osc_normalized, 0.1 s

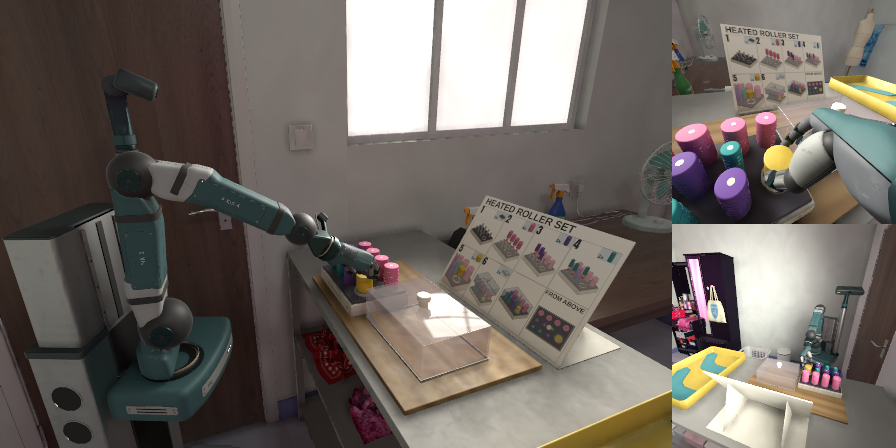R 517 182 105, 19 54 -82, 94 -34 0, 24, tips 15 20 124, 15 74 125, 6 44 63. Base. Camera 501 -704 550, -6 95 -32, 100 5 -2

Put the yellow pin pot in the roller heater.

[-0.002, 0.001, -0.015, 0.000, 0.000, 0.000, 0.81, 0.000, 0.000, 0.000, 0.000, 0.000, 0.000, 0.000, 0.000, 0.000, 0.000, 0.000, 0.000]
